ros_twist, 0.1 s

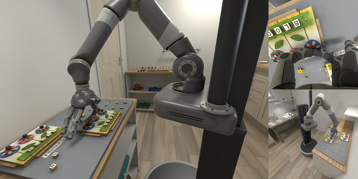R 456 280 57, 0 5 -100, 4 100 5, 0, tips 0 -10 154, 30 108 170, 0 6 156, -30 105 171. Base. Camera -38 593 401, 52 -79 -32, -84 -54 -5

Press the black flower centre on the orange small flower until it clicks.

twist: {linear: {x: 0.000, y: 0.001, z: 0.003}, angular: {x: 0.00, y: 0.00, z: 0.00}}
gripper: {position: 0.000}
thumb: {thumb_x: 0.000, thumb_y: 0.000, thumb_z: 0.000}
index: {index_x: 0.000, index_y: -0.014, index_z: 0.003}
middle: {middle_x: 0.000, middle_y: 0.000, middle_z: 0.000}
ring: {ring_x: 0.000, ring_y: -0.026, ring_z: 0.016}
cmd_vel: {linear: {x: 0.000, y: 0.000}, angular: {z: 0.00}}
